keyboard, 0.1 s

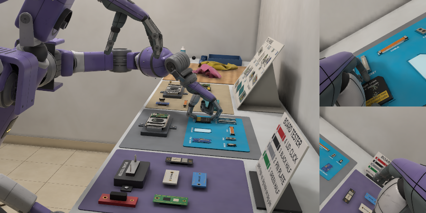R -61 114 927, 0 100 0, 100 0 -6, 96, tips 15 -12 123, 21 106 124, 4 106 125, -13 107 122. L 169 392 1301, -2 99 -14, -99 0 14, 29, tips 16 -17 107, 16 -78 108, 7 -45 63, -11 -43 56. Base. Camera 396, 1 26 97, 100 -4 0

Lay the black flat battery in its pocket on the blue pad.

L> x15
